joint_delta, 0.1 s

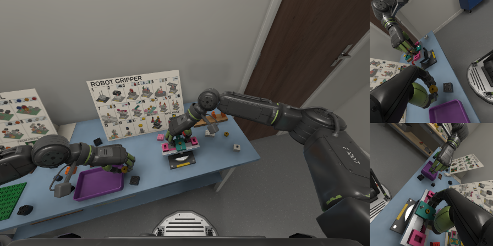R joints 76 28 -84 98 100 -60 -39, 406 23 936, 0 1 -100, -22 98 1, 34, tips 15 23 124, 24 71 125, 7 72 125, -10 43 56, -22 42 50. L joints 58 89 -79 137 88 -41 -25, 296 232 914, 1 0 -100, -40 92 0, 16, tips 15 -32 124, 23 -62 125, 7 -63 125, -10 -43 56, -22 -42 51. Torso joints 437. Base. Head 0 49. Camera 101 2 1403, 66 0 -75, 0 -100 0

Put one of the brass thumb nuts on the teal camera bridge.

R501500500500500500501487t500499500i500501500m500501500r500500501l501500501 L500500500500500500500485t500480493i498511496m500510495r500501500l500500500 B500500500 E500500
